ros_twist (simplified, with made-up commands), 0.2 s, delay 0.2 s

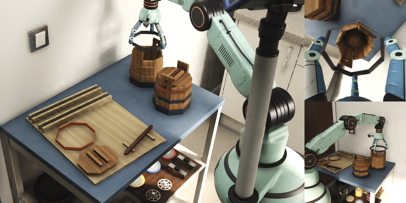R 633 -206 207, 0 -1 -100, 100 -2 0, 142, tips 0 -83 146, 69 37 147, -69 37 147. Base. Camera -325 1044 1079, 47 -64 -61, -77 -63 7

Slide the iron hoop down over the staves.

twist: {linear: {x: 0.005, y: -0.004, z: -0.062}, angular: {x: 0.00, y: 0.00, z: 0.00}}
gripper: {position: 0.128}
thumb: {thumb_x: 0.000, thumb_y: 0.000, thumb_z: 0.000}
index: {index_x: 0.000, index_y: 0.000, index_z: 0.000}
middle: {middle_x: -0.007, middle_y: 0.002, middle_z: 0.000}
cmd_vel: {linear: {x: 0.000, y: 0.000}, angular: {z: 0.00}}
